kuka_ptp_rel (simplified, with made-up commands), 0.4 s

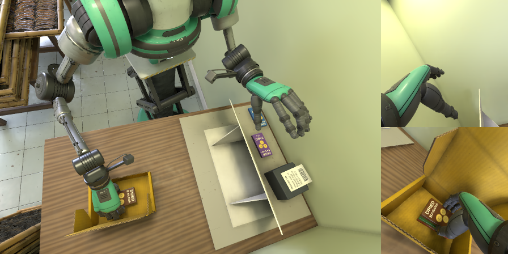R joints -13 44 16 114 35 -67 21, 425 -430 895, 0 1 -100, 97 -25 -1, 51, tips 15 14 124, 21 80 125, 4 81 125, -12 80 122, -28 77 109. L joints 37 12 -38 126 -22 -66 39, 536 12 1238, 84 -11 -54, -53 7 -84, 96, tips 15 12 123, 21 -105 124, 4 -106 125, -13 -107 121, -28 -104 102. Torso joints 326. Base. Camera 537 -296 1606, -28 32 -91, 55 83 12

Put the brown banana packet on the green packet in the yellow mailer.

R: PTP_REL {A1 0.00, A2 -0.45, A3 -0.67, A4 -0.94, A5 -0.57, A6 0.93, A7 0.01}
R: GRIP(52.8)
R: SET_thumb({thumb_x 0.4, thumb_y -14.3, thumb_z 1.9})
R: SET_index({index_x 0.4, index_y 8.5, index_z 0.9})
R: SET_middle({middle_x -0.1, middle_y 5.1, middle_z 1.0})
R: SET_ring({ring_x 0.1, ring_y 3.4, ring_z 0.2})
R: SET_little({little_x 0.1, little_y 1.4, little_z -0.1})
L: PTP_REL {A1 0.09, A2 -0.09, A3 -0.06, A4 -0.20, A5 -0.03, A6 0.04, A7 0.01}
